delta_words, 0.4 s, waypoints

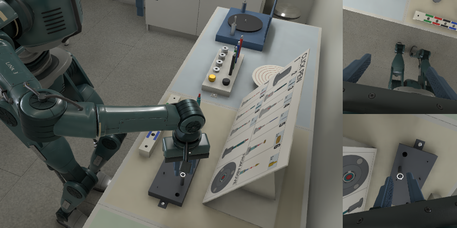R 60 711 502, 1 100 1, -99 1 -16, 27. L -56 465 962, 0 100 0, -35 0 -94, 110. Base. Camera 803, 3 70 71, 100 -4 0

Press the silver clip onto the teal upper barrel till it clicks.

R down 15 away 1 tipaway 0
